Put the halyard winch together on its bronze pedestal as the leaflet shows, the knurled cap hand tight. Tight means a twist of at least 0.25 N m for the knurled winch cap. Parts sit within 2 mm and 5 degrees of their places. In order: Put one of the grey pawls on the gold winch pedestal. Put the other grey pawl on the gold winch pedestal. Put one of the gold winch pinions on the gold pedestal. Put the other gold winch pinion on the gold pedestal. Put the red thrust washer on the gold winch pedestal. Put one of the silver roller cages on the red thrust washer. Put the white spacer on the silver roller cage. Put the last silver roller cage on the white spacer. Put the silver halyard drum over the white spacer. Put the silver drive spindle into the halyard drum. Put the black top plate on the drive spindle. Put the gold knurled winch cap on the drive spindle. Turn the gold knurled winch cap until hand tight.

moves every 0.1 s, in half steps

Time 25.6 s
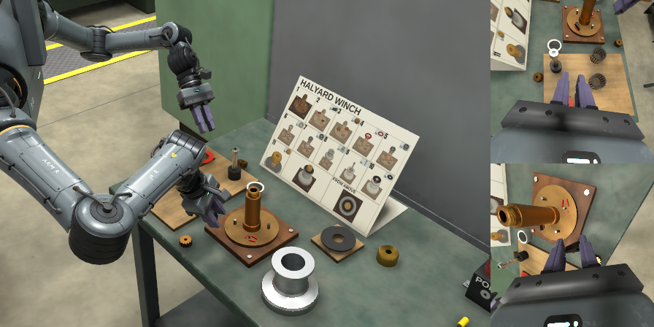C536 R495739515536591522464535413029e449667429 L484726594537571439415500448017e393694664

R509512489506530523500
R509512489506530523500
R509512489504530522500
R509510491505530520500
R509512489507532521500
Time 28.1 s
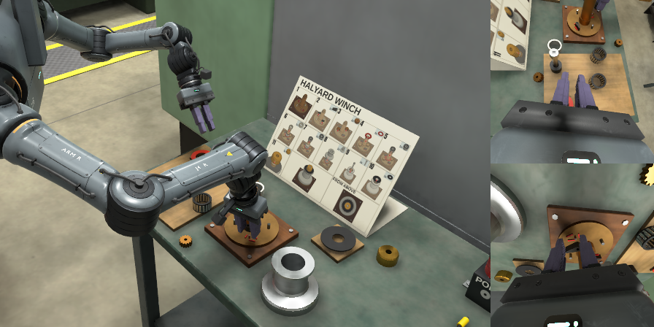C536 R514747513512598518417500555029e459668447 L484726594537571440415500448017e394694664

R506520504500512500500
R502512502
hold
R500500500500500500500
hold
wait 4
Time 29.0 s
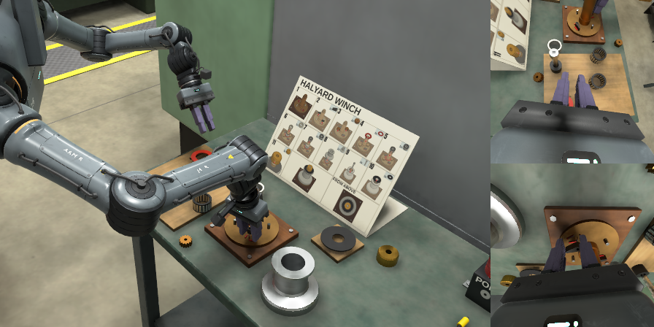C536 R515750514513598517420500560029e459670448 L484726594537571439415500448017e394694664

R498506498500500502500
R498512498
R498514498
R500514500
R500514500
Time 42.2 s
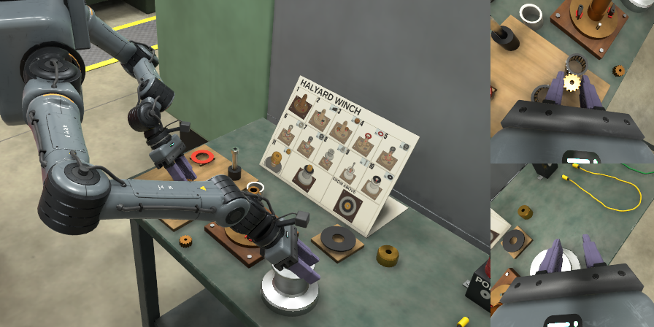C536 R548726461571570496494500400040e441646424 L474745554556577470460493409032e430702656

L568496415501528488500
L583496428499524490500
L595496439499518490500
L596496443499516492500
L590498448499516492500
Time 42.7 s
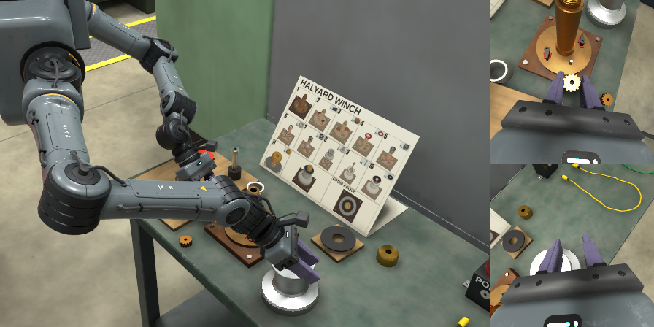C536 R548726461571570496494500400040e441646424 L496744534555572459441499419032e445692642

L567508465498512494500
L539518481
L519514493500502498500
hold
hold
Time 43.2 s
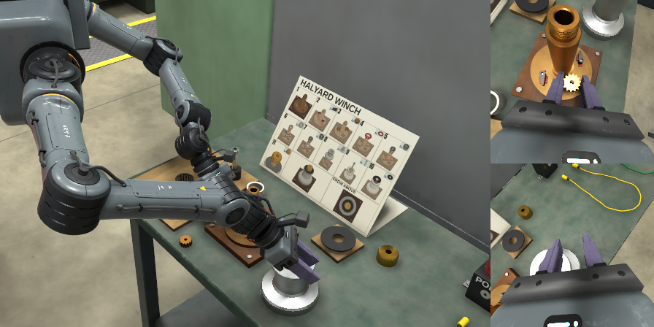C536 R548726461571570496494500400040e441646424 L506747528555570455436501423032e449689635

hold
hold
hold
hold
L498506498500500502500
L498514498
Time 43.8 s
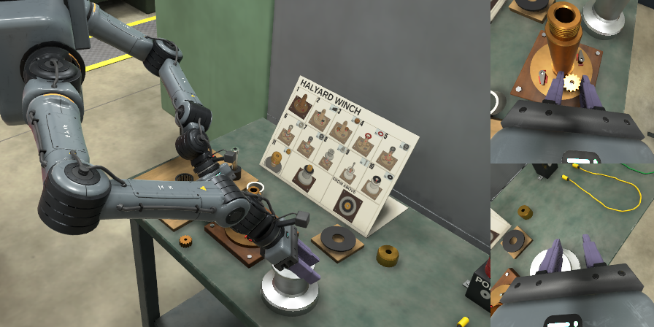C536 R548726461571570496494500400040e441646424 L506748528554571455436500423032e449689635

L498516498
L500516500
L500518500
L500516500
L500510500
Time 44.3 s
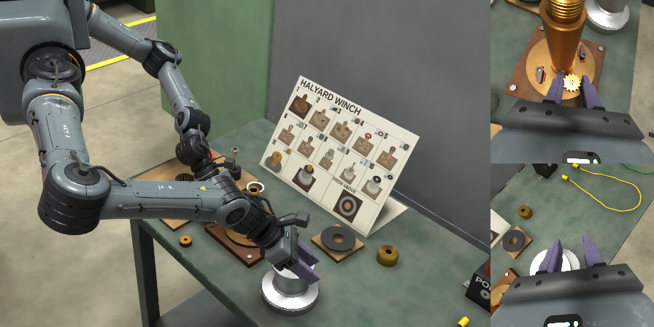C536 R548726461571570496494500400040e441646424 L506753528554571455436500423032e448690634

hold
hold
L500502500500500500512
hold
hold
hold
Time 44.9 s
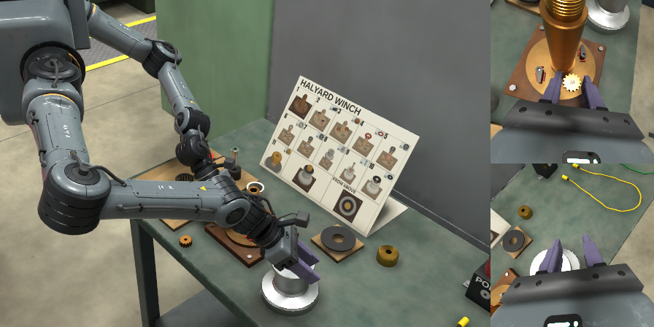C536 R548726461571570496494500400040e441646424 L506753528555571455436500423044e448690635

hold
hold
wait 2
R483496513501504508507 L487484511
R464492527503506516500 L476470528500502500500
R445492542504510524500 L470466556500504500500
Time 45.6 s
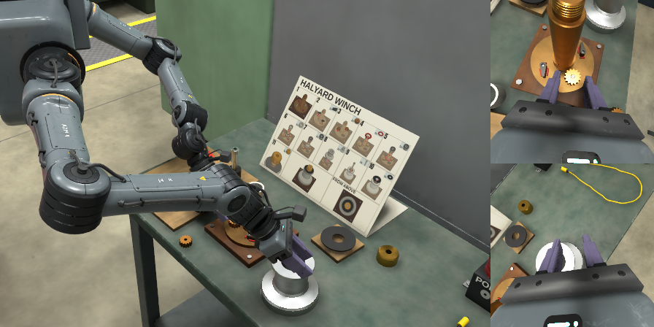C536 R543725465565576495491501400040e441646424 L503749533554571454436500424044e447690639

R430496551504512532500 L466466578500506500500
R424498557506512534500 L466470588500508502500
R422506555506514534500 L467476592500510502500
R420516554508516535500 L469476594500510500500
R420524556509514537500 L469476594500510500500
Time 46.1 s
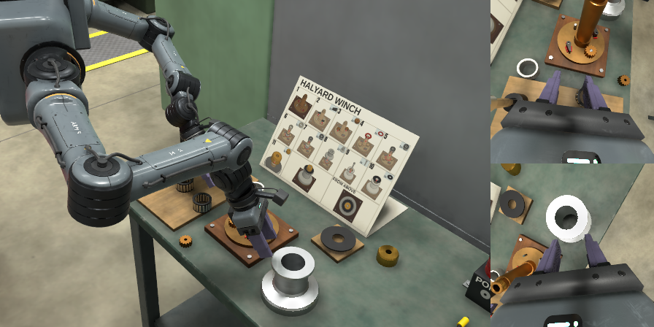C536 R522726480538592494478503403047e450645428 L494741558550571450430500429044e440684664

R420532558509514537500 L469478594500510500500
R420538558510514535500 L469478594500510500500
R420540558512514535500e538504525 L469478594500510500500
R420542558512512535500 L469476594500510500500
R422540559512512533500 L469476594500510502500
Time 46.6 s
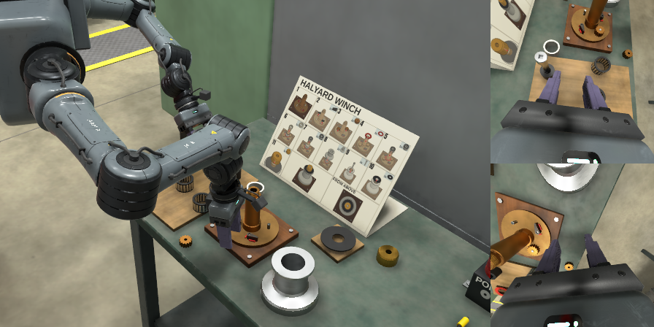C536 R503736495510600501466504406047e461647434 L486735581546571446424500435044e423674688

R420540558512514535500 L469478594500508502500
R422538559512514535500 L469478594500508500500
R424538559512512533500 L469476594500510500500
R424538559512512531500 L469476590500510500500
R430540553512512529500 L472480584498510500500
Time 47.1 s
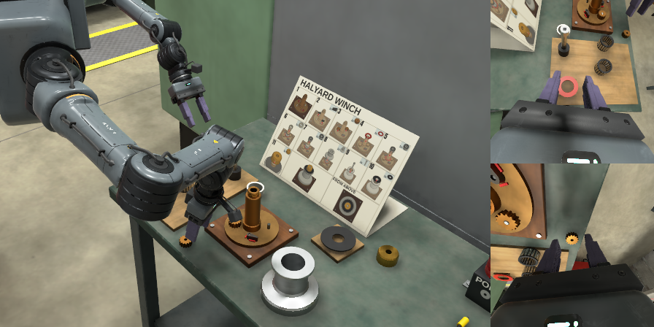C536 R481747511479597513453502412047e468653440 L478728608541571443419500442044e400662702

R451542535507508521500 L479484567
R475538518503504510500 L487488547500504500500
R492522505 L492494522
hold
hold
